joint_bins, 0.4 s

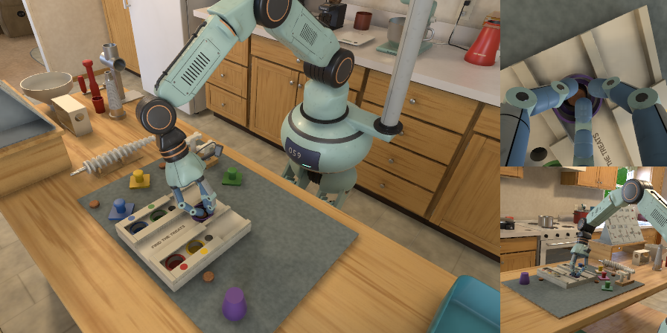R joints 5 41 80 24 65 -57, 534 46 56, -15 37 -92, 79 61 12, 12, tips 0 -15 147, 12 7 147, -12 7 147. Torso joints 269. Base. Camera 894 508 626, -59 -53 -61, -68 73 3

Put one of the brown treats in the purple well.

129 124 133 128 129 128 27 128 129 128 128 128 128 128 128 128 128 128 128 128
